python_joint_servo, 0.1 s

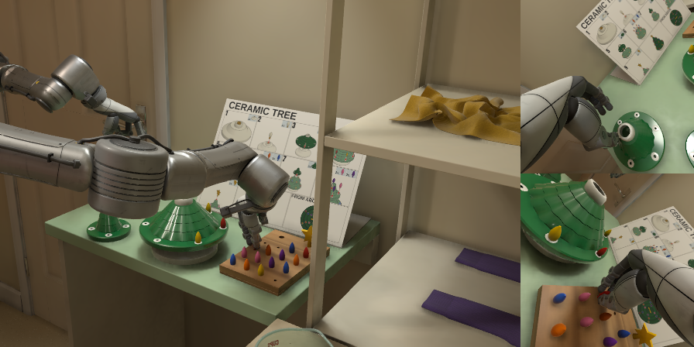R joints 62 56 -70 78 112 -41 -61, 750 -269 44, 23 3 -97, 26 96 9, 4, tips 17 40 134, 26 59 136, 6 61 135, -11 44 64. L joints 60 53 -65 124 38 -85 82, 626 146 152, 0 0 -100, -100 -1 0, 43, tips 14 -21 134, 26 -80 136, 7 -80 135, -11 -43 71. Torso joints 822. Base. Camera 86 -1229 655, 54 76 -36, 82 -57 2
right.servo_j([1.089, 0.980, -1.218, 1.358, 1.953, -0.712, -1.059])
right.gripper.move(0.004)
right.move_thumb(0.017, 0.040, 0.134)
right.move_index(0.026, 0.059, 0.136)
right.move_middle(0.006, 0.061, 0.135)
right.move_ring(-0.011, 0.044, 0.064)
left.servo_j([1.041, 0.927, -1.143, 2.168, 0.670, -1.489, 1.436])
left.gripper.move(0.043)
left.move_thumb(0.014, -0.021, 0.134)
left.move_index(0.026, -0.080, 0.136)
left.move_middle(0.007, -0.080, 0.135)
left.move_ring(-0.011, -0.043, 0.071)
torso.move(0.822)
base.move(0.000, 0.000, 0.000)

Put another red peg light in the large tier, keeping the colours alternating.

right.servo_j([1.132, 1.006, -1.253, 1.396, 1.952, -0.704, -1.007])
right.gripper.move(0.000)
right.move_thumb(0.017, 0.047, 0.132)
right.move_index(0.025, 0.055, 0.135)
right.move_middle(0.007, 0.058, 0.134)
left.servo_j([1.044, 0.928, -1.141, 2.170, 0.673, -1.491, 1.436])
left.move_thumb(0.013, -0.021, 0.134)
left.move_index(0.026, -0.081, 0.135)
left.move_ring(-0.011, -0.044, 0.071)
torso.move(0.821)
